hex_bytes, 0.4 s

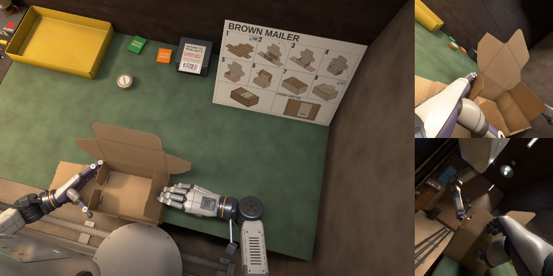R -87 901 107, -71 69 15, -67 -73 14, 58, tips 15 29 124, 14 109 121, 3 94 125, -12 96 121, -24 74 107. L -319 940 150, 97 8 -25, -25 2 -97, 96, tips 32 30 115, 26 -142 99, 5 -146 110, -17 -139 104, -31 -124 84. Base. Camera 1871, 1 94 33, 100 -1 0

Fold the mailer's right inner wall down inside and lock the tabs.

7F787D93182C8068056178008008008008008008018288058008008007FE8428118008008008008008000007938077F4800800800800800800800800800800800800800800800
